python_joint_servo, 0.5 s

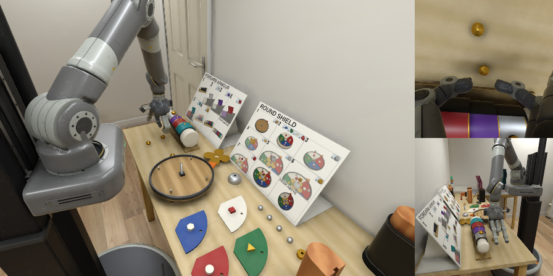R joints -48 49 18 99 -32 40 -37, 320 509 60, -1 4 -100, -26 97 4, 37, tips 0 -31 158, 30 122 159, 0 29 160, -30 124 157. Torso joints 780. Base. Camera 240 -549 657, 25 81 -53, 96 -30 0
arm.servo_j([-0.843, 0.853, 0.317, 1.721, -0.552, 0.696, -0.648])
arm.gripper.move(0.037)
arm.move_thumb(0.000, -0.031, 0.158)
arm.move_index(0.030, 0.122, 0.159)
arm.move_middle(0.000, 0.029, 0.160)
arm.move_ring(-0.030, 0.124, 0.157)
torso.move(0.780)
base.move(0.000, 0.000, 0.000)

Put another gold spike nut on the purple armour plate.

arm.servo_j([-0.865, 0.921, 0.293, 1.705, -0.564, 0.621, -0.610])
arm.gripper.move(0.036)
arm.move_thumb(0.000, -0.031, 0.157)
arm.move_index(0.030, 0.125, 0.156)
arm.move_middle(0.000, 0.029, 0.159)
